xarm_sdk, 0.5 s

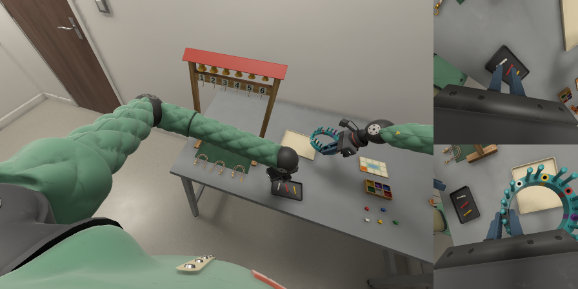R 755 -296 148, 9 52 -85, 98 -17 0, 17. L 592 -126 95, 25 -14 -96, 54 -80 26, 16. Head 17 51. Camera 137 17 822, 59 19 -78, 29 -96 -1
right.set_servo_cartesian([755.2, -295.6, 148.4, -179.9, -31.7, 80.0])
right.set_gripper_position(128)
left.set_servo_cartesian([592.4, -125.6, 95.3, 164.7, -6.9, 36.2])
left.set_gripper_position(122)
head.move(17.1, 51.2)

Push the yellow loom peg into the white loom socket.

right.set_servo_cartesian([778.5, -330.1, 163.1, -179.8, -32.3, 116.4])
right.set_gripper_position(0)
left.set_servo_cartesian([576.8, -210.0, 61.5, 178.3, -1.4, 18.5])
head.move(17.0, 51.2)
